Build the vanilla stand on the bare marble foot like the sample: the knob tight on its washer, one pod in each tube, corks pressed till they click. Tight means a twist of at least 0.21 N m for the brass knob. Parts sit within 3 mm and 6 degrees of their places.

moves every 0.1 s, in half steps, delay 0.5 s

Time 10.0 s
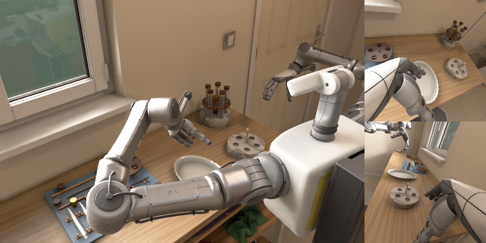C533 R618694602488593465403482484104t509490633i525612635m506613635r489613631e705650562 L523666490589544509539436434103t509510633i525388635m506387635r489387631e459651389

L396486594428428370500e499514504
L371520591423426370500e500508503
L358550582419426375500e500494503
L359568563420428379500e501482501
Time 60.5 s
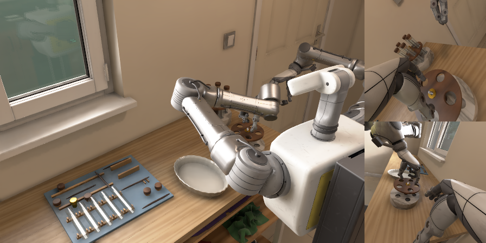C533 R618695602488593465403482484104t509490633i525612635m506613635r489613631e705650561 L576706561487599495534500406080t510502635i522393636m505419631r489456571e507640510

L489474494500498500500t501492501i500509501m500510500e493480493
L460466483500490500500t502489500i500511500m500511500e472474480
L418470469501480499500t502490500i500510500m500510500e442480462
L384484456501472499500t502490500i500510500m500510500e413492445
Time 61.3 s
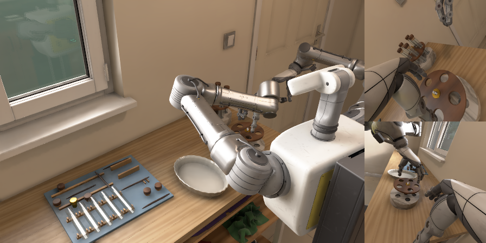C533 R619695602488593465403481484104t509490633i525612635m506613635r489613631e705650561 L571701559488599494538500408084t510499634i526399636m507398635r489456571e501636506

L361512447500466500500t500498500i500502500m500502500e423508410
L361514444500466500500t500502500i500501500m500501500
L362514443503466500500t500501500i500502500m500502500
L364512442503466500500t501496500
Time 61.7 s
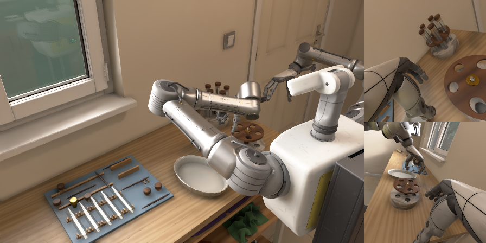C533 R618694602488593465403482484104t509490633i525612635m506613635r489613631e705650561 L544701550491599495557501418058t513487634i526412636m507412635r489456571e481637491

L365512440503466500500e453502394
L368512437501468501500t500495499i500503499m500502499r500500499
L369512436501468501500t500500501i500501500m501500500r500501500
L369512433503466500500t500500501i500499500m500499500r500500501
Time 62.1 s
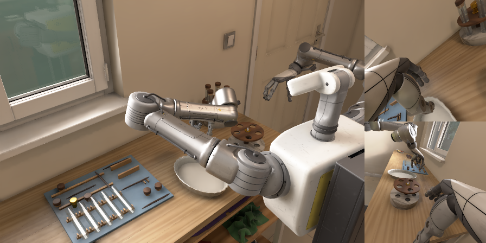C533 R618694602488593465403482484104t509490633i525612635m506613635r489613631e705650561 L516704540493600494575501434048t513482634i526418636m507417635r489456571e465639471

L371512432503466500500i500499500m500499500r500500501e482500401
L372512427503466500500t500499500e489498405
L376512426503468500500e495498411
L375514422503466500500e499498415
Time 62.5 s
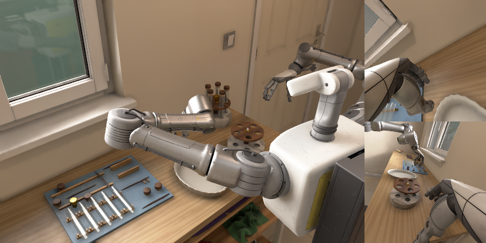C533 R618694602488593465403482484104t509490633i525612635m506613635r489613631e705650561 L489707528495600494588502453039t514477634i526422635m507421635r489456571e456640448

L378512422503466500500e504496425
L379512420503466500500e507496433
L381512419503468500500e508498438
L381512416504468501500e510496445
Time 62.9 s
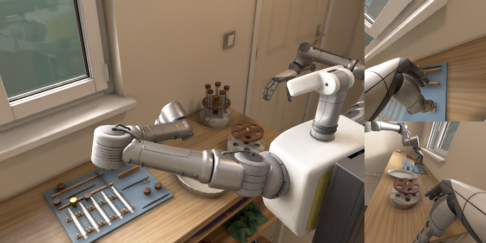C533 R618694602488593465403482484104t509490633i525612635m506613635r489613631e705650561 L462709514497600495597502475040t514478635i526421635m507420635r489457572e453640426

L381510416504466501500
L383512419503466500500
L389514424501468501500
L406520436501474501500
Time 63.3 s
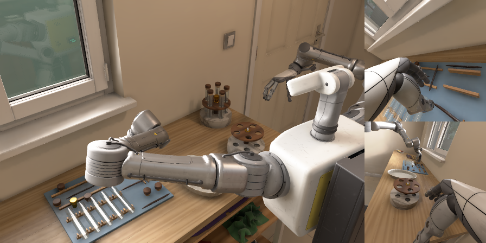C533 R618694601488593465403482484104t509490633i525612635m506613635r489613631e705650561 L437712498499600497600501499040t514477635i526421635m507420635r489457572e455638411

L430526451501480501500
L457530469501488501500
L483528489
L499518499
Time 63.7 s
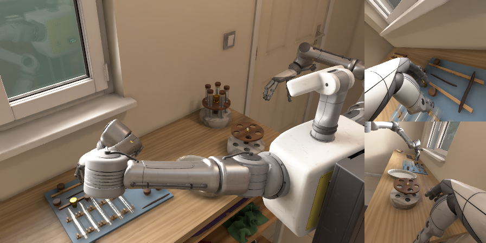C533 R618694601488593465403482484104t509490633i525612635m506613635r489613631e705650561 L413715481501600499597499522040t514477635i526421635m507420635r489457572e456638403

hold
hold
hold
hold
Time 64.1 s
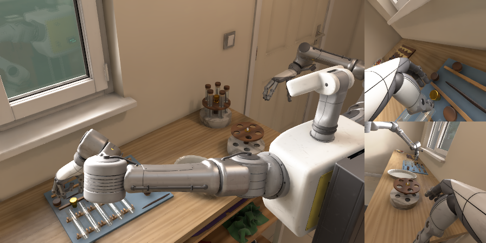C533 R618694601488593465403482484104t509490633i525612635m506613635r489613631e705650561 L399722472501600500594499534040t514477634i526421635m507420635r489457572e456641402

hold
hold
L501498501
hold
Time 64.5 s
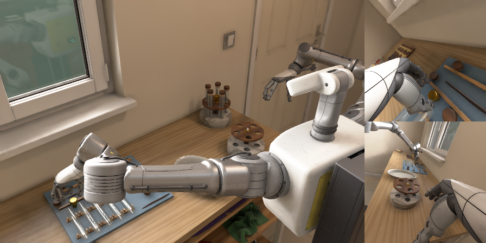C533 R618694601488593465403482484104t509490633i525612635m506613635r489613631e705650561 L399723473500600500594500534040t514477634i526421635m507420635r489457572e456641402

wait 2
L503512500
L503524500
L503532500
L504528499
L504518499
hold
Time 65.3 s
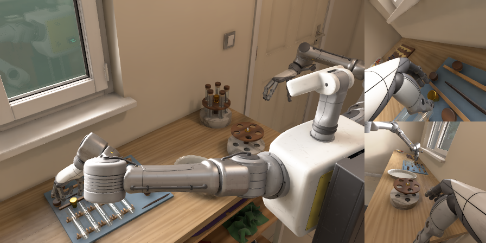C533 R618694601488593465403482484104t509490633i525612635m506613635r489613631e705650561 L399723473500600500594500534040t514477634i526421635m507420635r489457572e456641403

L501498499
hold
Lt500497499i500501500m500501500
Lt501494499i500504500m500504500
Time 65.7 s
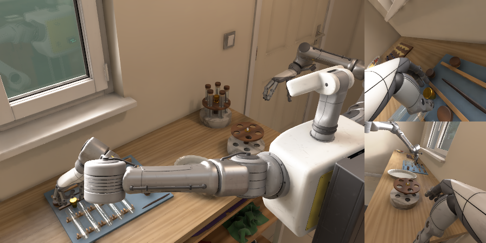C533 R618694601488593465403482484104t509490633i525612635m506613635r489613631e705650561 L400729473500600500594500534040t514477634i526421635m507420635r489457572e455644404

Lt501495500
Li500504500m500504500
Lt500498500i500504500m500504500
Lt501496500i500504500m500504500
Li500504500m500504500
Lt501497500i500504500m500504500
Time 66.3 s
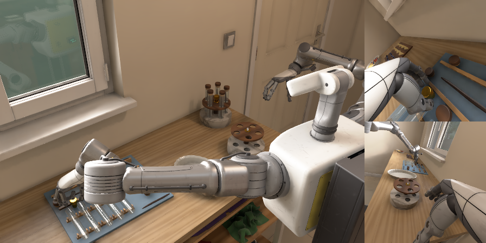C533 R618694601488593465403482484104t509490633i525612635m506613635r489613631e705650561 L400729473500600500594500534032t515473634i526424635m507424635r489457572e455644404

Lt500502500i500504500m500504500
Li500504500m500501500
Lt500495499i500501500m500501500r500500499
Lt501486497i499504499m500504498r500500497
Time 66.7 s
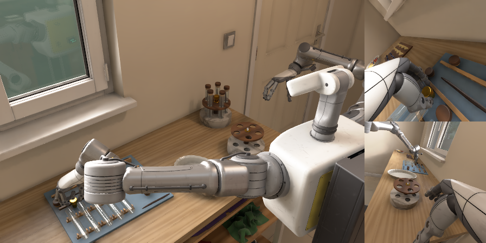C533 R618694601488593465403482484104t509490633i525612635m506613635r489613631e705650561 L400729473500600500594500534024t515469634i526429635m507428635r489457572e455644404

Lt502480495i499507498m500507497
Lt501483495i499508497m500508497r500500497
Lt501483495i498510497m499509497r500500497
Lt501484495i498510497r500500497
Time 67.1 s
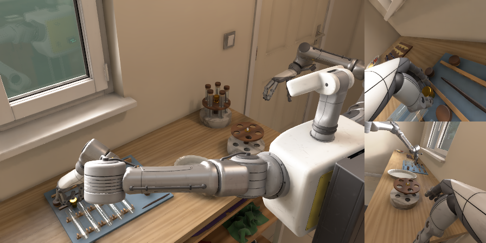C533 R618694601488593465403482484104t509490633i525612635m506613635r489613631e705650561 L400729473500600500594500534023t515471634i526432635m507431635r489457572e455644404

Lt501483495r500500497
Lt501483495r500500497
Lt501483495r500499497
Lt501482495r500499497
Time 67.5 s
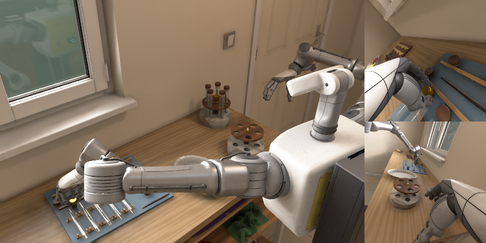C533 R618694601488593465403482484104t509490633i525612635m506613635r489613631e705650561 L400729473500600500594500534019t516467634i526432635m507431635r489457568e455644404

L501492499t501481495m500509497
L501482499t501481494r500499498
L504444501t501481493i499510496m500509496e506474494
L514410508500504500500t501481494r500499499
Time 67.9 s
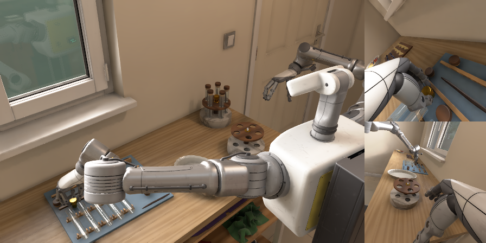C533 R618694601488593465403482484104t509490633i525612635m506613635r489613631e705650561 L400729473500600500594500534019t516467634i525432635m506432635r489456564e455644404

L550406529500512500500t500480494i498511497m500510496r500498499
L587432555500522500500t500480493i498510497
L609460571500530500500t500480493
L617478578499532499500t500480493
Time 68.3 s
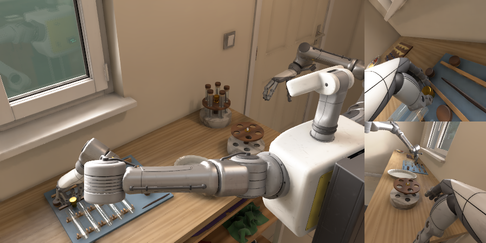C533 R618694601488593465403482484104t509490633i525612635m506613635r489613631e705650561 L400727473500600500594500534019t516467634i525432635m506431635r489455561e455642403

L618486580499534499500t500480494e490500544
L619488578499534499500t500480494e490498552
L622488578500534497500t500480494e491500561
L621488577500532497500t500480493
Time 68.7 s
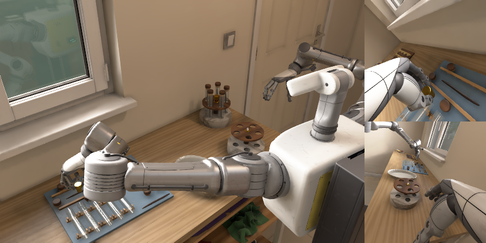C533 R618694601488593465403482484104t509490633i525612635m506613635r489613631e705650561 L411711481499600500597500524019t516467634i525433635m507432635r489453560e457637402

L621488577501532499500t500480493
L621488574501534499500t500480493
L624488571500534497500t500480494e499504589
L624488568499532499500t500480494e502500595
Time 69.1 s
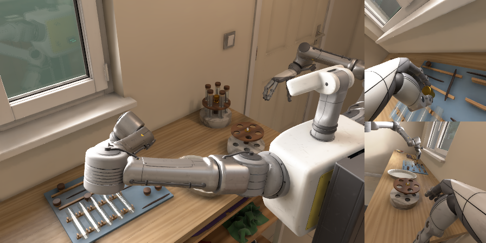C533 R618694602489593465403482484104t509490633i525612635m506613635r489613631e705650561 L435708497499600499600501501019t516467634i526433635m507432635r489453560e455637411

L624488566500532500500t500480494e508498598
L625488564501532499500t500480493
L626488560500532497500t499480493
L626486557500532497500t499480493
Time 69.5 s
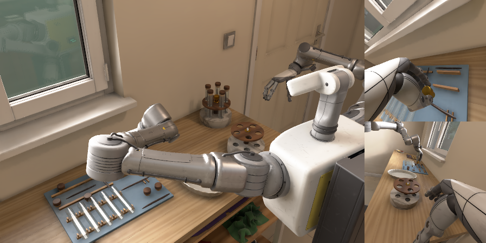C533 R618694602488593465403482484104t509490633i525612635m506613635r489613631e705650561 L460706513500600500597500478019t516467634i526433635m507432635r489453560e454638427

L628486556500534497500t499480494e535498604
L629486554501534499500t499480494e540496604
L629488551500532500500t499480494e550494606
L630488547501532499500t499480493e559498603
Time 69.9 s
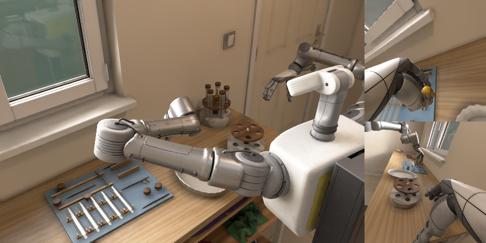C533 R618694602488593465403482484104t509490633i525612635m506613635r489613631e705650561 L489704528500600499589500454019t516467634i526433635m507432635r489453560e456638447

L632488546500532497500t499480493e560498596
L630486544500532497500t499480493e569498593
L630486544501532499500t499480494e573498589
L630488544501532499500t499480494e578500583
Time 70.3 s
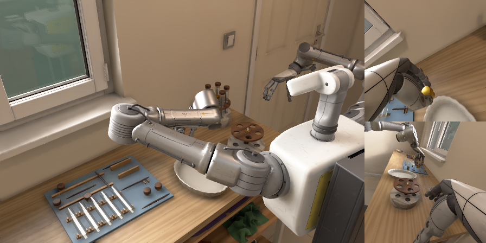C533 R618694602488593465403482484104t509490633i525612635m506613635r489613631e705650561 L515701540499600499575500434019t516467634i526433635m507432635r489453560e465637469

L629488543501530499500t499480494e580500576
L625488542501530499500t499480493e580500567
L609490537501526499500t498480493e570502555
L591494530501522499500t498480493e561506543
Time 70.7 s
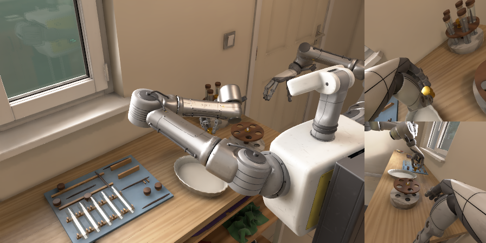C533 R618695602488593465403482484104t509490633i525612635m506613635r489613631e705650561 L543699550499600498559499419019t516467634i526433635m507432635r489453560e479636489

L555500518501514499500t498480494e538510527
L526506508503508497500t498480494e514510511
Lt498480494e503506503
Lt498480493
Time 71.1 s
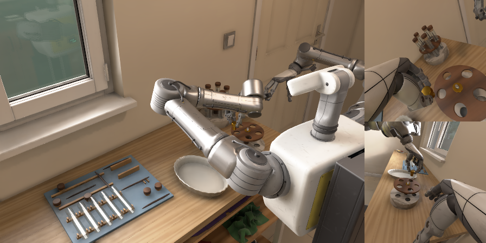C533 R619695602488593465403482484104t509490633i525612635m506613635r489613631e705650561 L568698559499600498541499409019t516467634i526433635m507432635r489453560e496635503

Lt498480493
Lt498480493
Lt498480493
Lt498480494
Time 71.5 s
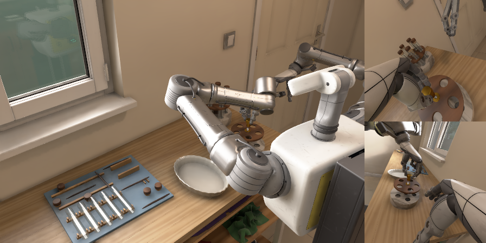C533 R619694602488593465403482484104t509490633i525612635m506613635r489613631e705650561 L576699562499600499534499406019t516467634i526433635m507432635r489453560e501636507

Lt498480494
L497498494t498480494
L497498494t498480493
Lt497480493
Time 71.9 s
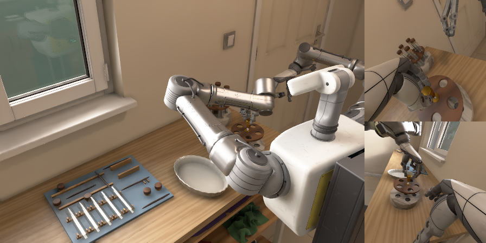C533 R619695602488593465403482484104t509490633i525612635m506613635r489613631e705650561 L576699562500600499534499406019t516467634i526433635m507432635r489453560e501636507

Lt497480493
Lt497480493
L500498497501500501500t497480493
L500502497504500504500t497480493
L500504494506500506500t497480494
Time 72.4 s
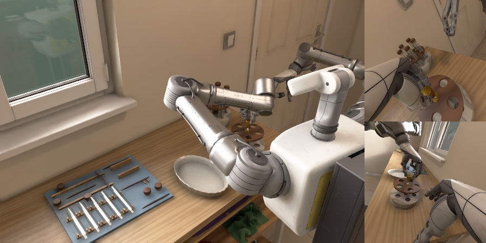C533 R618695602488593465403482484104t509490633i525612635m506613635r489613631e705650561 L576699562500600499534499406019t516467634i526433635m507432635r489453560e501636506

L500504494t497480494
L500504497t497480494
L499506499t497480493
L497506497t497480493i499509497
L499506496t497480493
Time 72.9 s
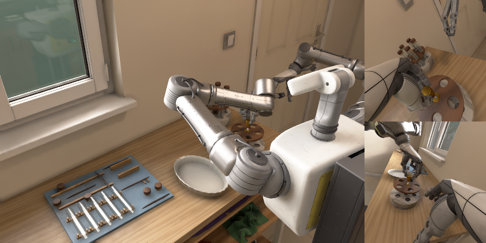C533 R618695602488593465403482484104t509490633i525612635m506613635r489613631e705650561 L576699562498600501534501406019t516467634i526433635m507432635r489453560e502637507

L499506496t497480493
L500506497t497480493
Lt496480494
L500500497t496480494
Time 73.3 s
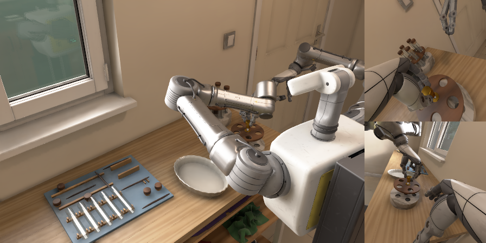C533 R618695602488593465403482484104t509490633i525612635m506613635r489613631e705650561 L576701562497600502534503406019t516467634i526433635m507432635r489453560e502638507

Lt496480494
Lt496480493
Lt496480493
L500498497500508500500t496480493
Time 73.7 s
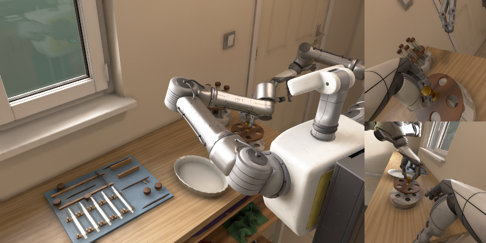C533 R618695602488593465403482484104t509490633i525612635m506613635r489613631e705650561 L576702561497600502534502406019t516467634i526433635m507432635r489453560e502639507

L500498497500522500500t496480493
L499498496500548500500t496480493
L499498496500578500500t496480494
L499498496500602500500t496480494e426510450
L499498496501614499500t496480494
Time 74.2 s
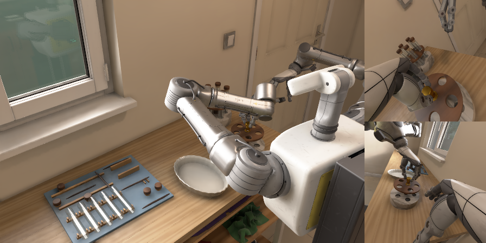C533 R619695602488593465403482484104t509490633i525612635m506613635r489613631e705650561 L576702561497600501532502405019t516467634i526433635m507432635r489453560e501639507

L499498496500610497500t496480493
L499498496500596497500t496480493e484454473
L499498496500586497500t496480493
L499498499501580499500t496481494e514470503
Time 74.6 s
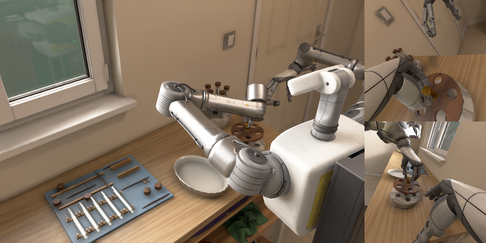C533 R618694602488593465403482484104t509490633i525612635m506613635r489613631e705650561 L576702561497600502473501404019t516467634i526433635m507432635r489453560e490640500

L499498499501578499500t496480494e502548516
L499498499500578500500t496480493e503604528
L497498497499584499500t496479493e520616539
L499498499499592499500t496480493
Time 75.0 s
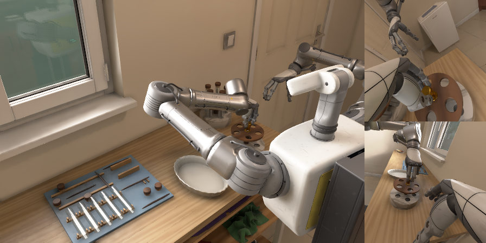C533 R619695602488593465403482484104t509490633i525612635m506613635r489613631e705650561 L576703561500600503419502441019t516467634i526433635m507432635r489453560e485633494

L500498497500584500500t496480494
L501496496500564500500t495480494
L501496496499540501500t495480493
Lt496480493
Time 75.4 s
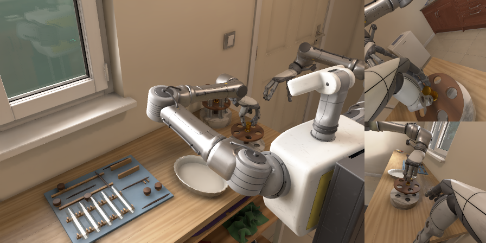C533 R618695602488593465403482484104t509490633i525612635m506613635r489613631e705650561 L575703561502600503401502486018t516467634i526433635m507432635r489453560e487647498

Lt496479493
Lt496479493
Lt496480493m500508496
L501498496500498503500t498490497i499504499m500504498
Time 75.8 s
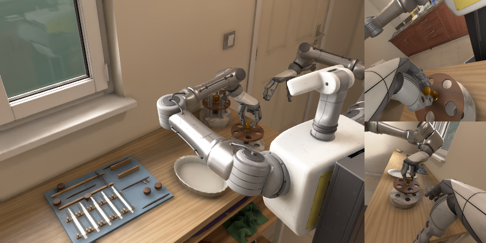C533 R618695602488593465403482484104t509490633i525612635m506613635r489613631e705650561 L575703561504600501406503534019t516468634i526433635m507432635r489453560e495654505

L503498497497492506500t500501500i500499500m499500500
L503498497496470507500m500499500
L501498499497442506500e469476478
L499498499500418503500t500499500i500498500m500498500
L497500497501404501500t500500499i500498500m500498500e450446457
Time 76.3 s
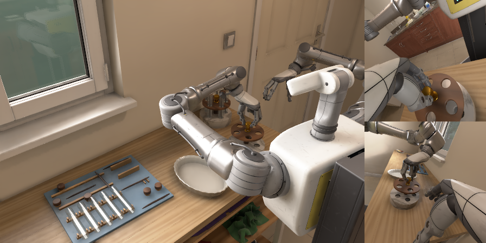C533 R618694602488593465403482484104t509490633i525612635m506613635r489613631e705650561 L576703561503600501406503534019t515469634i526433635m507432635r489453560e496654506

L497500494503400500500t500502499i500497500m500496500
L500498494503404500500
L501498496501406499500t500501500i500498500e489486486
L500498497501402499500i500498500m500499500r500502505
